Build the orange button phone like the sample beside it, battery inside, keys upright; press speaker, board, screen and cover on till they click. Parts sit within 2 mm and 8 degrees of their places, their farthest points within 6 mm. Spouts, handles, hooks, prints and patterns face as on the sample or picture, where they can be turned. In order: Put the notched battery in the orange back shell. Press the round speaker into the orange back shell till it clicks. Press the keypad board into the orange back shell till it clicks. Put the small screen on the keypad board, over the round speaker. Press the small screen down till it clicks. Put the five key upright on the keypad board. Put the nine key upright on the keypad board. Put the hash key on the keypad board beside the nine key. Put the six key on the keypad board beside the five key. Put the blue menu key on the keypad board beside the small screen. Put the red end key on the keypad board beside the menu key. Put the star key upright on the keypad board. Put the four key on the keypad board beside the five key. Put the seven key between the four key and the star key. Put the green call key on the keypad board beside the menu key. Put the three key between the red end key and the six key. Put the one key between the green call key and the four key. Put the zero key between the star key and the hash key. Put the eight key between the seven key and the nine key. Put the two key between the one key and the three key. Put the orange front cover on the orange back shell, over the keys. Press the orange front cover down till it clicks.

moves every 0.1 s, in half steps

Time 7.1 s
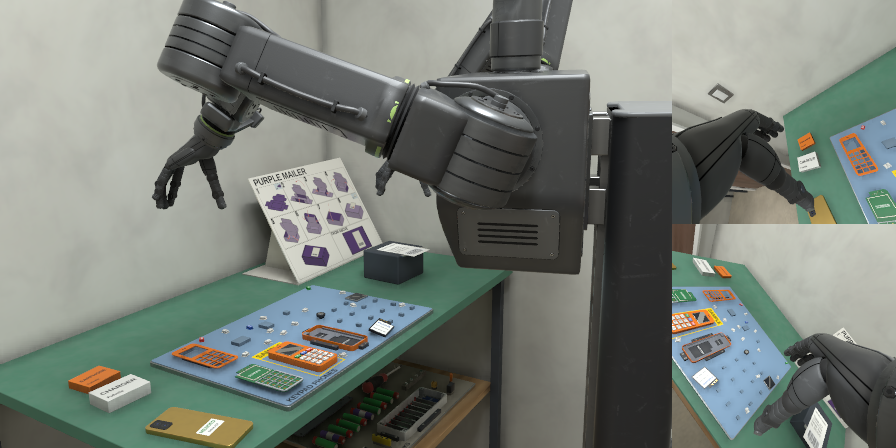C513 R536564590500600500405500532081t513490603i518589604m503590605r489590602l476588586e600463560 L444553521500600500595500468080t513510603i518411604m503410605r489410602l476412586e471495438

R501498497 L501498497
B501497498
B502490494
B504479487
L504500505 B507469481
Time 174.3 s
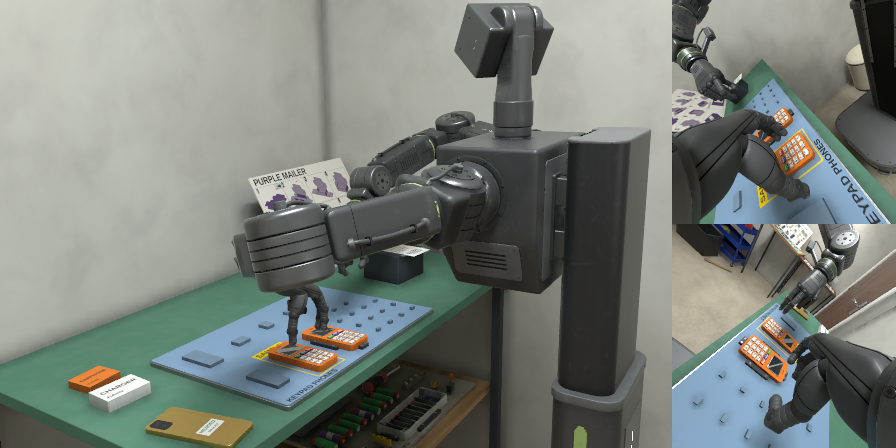C513 R509605582500600499444500417030t513510591i513569591m506536562r492534556l482532550e575542650 L488613525500600500444500417067t513501604i520421606m506421606r492466556l482467550e490551438

hold
hold
hold
hold
hold
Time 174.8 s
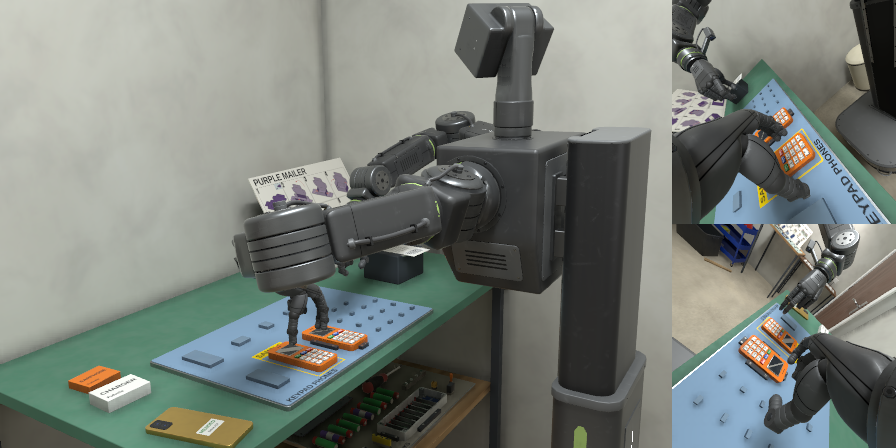C513 R509605582501600500444500417030t513510591i513569591m506536562r492534556l482532550e574542650 L488613525500600500444500417067t513501604i520421606m506421606r492466556l482467550e490551438

done
